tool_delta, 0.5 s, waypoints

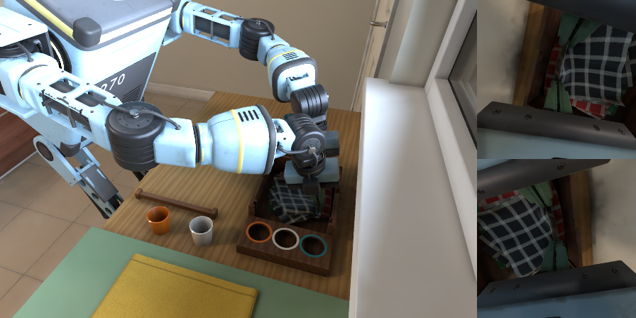R 189 553 539, 31 94 10, 93 -28 -24, 3. L 209 559 621, 23 94 -24, -93 28 23, 2. Base. Camera 605, 0 62 78, 100 0 0

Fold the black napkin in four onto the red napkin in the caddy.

R511499458506500501499 L508500457494500499499
